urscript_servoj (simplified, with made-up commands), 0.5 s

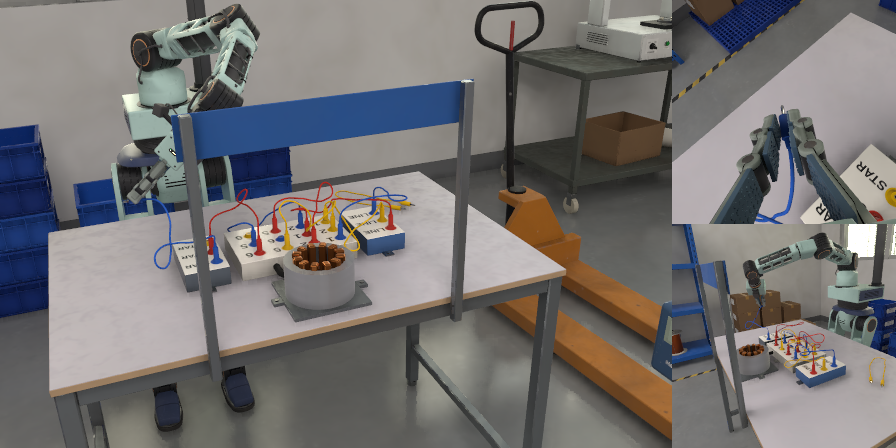R joints -30 74 -61 62 16 83 -74, 572 -132 1025, -36 -62 -70, -87 50 0, 11. Torso joints 450. Base. Camera 1983 -203 1546, -86 31 -41, 35 94 -3
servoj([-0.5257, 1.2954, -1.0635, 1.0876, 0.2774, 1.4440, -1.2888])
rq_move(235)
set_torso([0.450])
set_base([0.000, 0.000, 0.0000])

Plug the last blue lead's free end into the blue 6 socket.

servoj([-0.6539, 0.9279, -0.9540, 1.4843, 0.4597, 1.1459, -1.5019])
rq_move(255)
